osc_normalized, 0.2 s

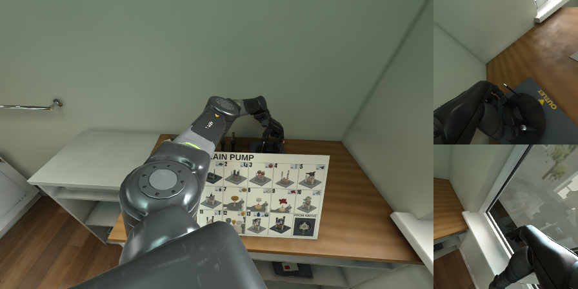R 443 -211 1308, 0 0 -100, 100 0 0, 96, tips 15 -12 123, 21 106 124, 4 106 125, -13 107 122, -28 104 102. L 558 562 928, -1 0 -100, -92 40 0, 42, tips 14 -7 124, 14 -83 125, 6 -45 63, -10 -43 56, -22 -42 51. Base. Head 65 41. Camera 29 78 1484, 32 69 -65, 91 -42 0

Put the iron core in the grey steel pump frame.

[0.000, 0.000, 0.000, 0.000, 0.000, 0.000, -1.00, 0.000, 0.000, 0.000, 0.000, 0.000, 0.000, 0.000, 0.000, 0.000, 0.000, 0.000, 0.000, 0.000, 0.000, 0.000, 0.003, 0.003, -0.023, 0.000, 0.000, 0.000, 0.43, 0.000, 0.000, 0.000, 0.000, 0.000, 0.000, 0.000, 0.000, 0.000, 0.000, 0.000, 0.000, 0.000, 0.000, 0.000, 0.000, 0.000, 0.000, 0.000, 0.000]
